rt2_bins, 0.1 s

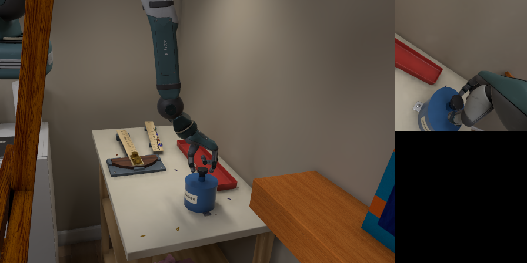R 574 -125 131, 0 0 -100, 97 -26 0, 27, tips 15 17 124, 16 75 126, 6 43 74. Camera 165 -987 618, 38 86 -36, 92 -37 8

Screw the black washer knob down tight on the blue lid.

0 128 128 128 128 128 128 199 128 129 128 128 126 128 128 128 128
